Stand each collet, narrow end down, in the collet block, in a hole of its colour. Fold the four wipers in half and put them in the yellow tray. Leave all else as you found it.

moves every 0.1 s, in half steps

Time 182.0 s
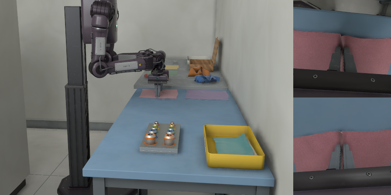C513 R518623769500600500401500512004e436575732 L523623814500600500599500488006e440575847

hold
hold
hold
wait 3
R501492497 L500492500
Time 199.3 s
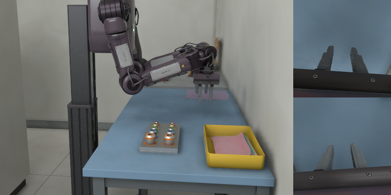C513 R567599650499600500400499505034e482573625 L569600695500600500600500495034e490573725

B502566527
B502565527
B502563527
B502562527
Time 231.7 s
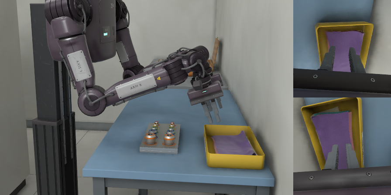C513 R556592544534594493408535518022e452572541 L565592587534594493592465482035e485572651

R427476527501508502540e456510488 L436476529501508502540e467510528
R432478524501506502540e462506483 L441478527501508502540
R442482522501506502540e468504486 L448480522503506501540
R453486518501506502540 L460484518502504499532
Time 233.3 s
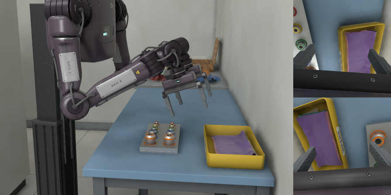C513 R536585551532594492409533525110e440574536 L548585594533594491591466475110e476574660

done
